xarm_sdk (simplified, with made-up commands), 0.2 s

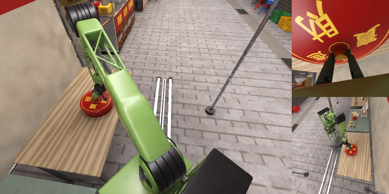R 855 -75 888, 47 23 -85, -43 90 1, 33. Base. Camera -3 141 1782, 48 -46 -75, -69 -72 0
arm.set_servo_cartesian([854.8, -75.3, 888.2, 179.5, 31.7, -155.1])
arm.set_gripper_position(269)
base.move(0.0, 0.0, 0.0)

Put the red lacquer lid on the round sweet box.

arm.set_servo_cartesian([854.1, -76.0, 885.2, 179.5, 31.8, -155.1])
arm.set_gripper_position(4)
base.move(-0.1, 0.2, 0.0)
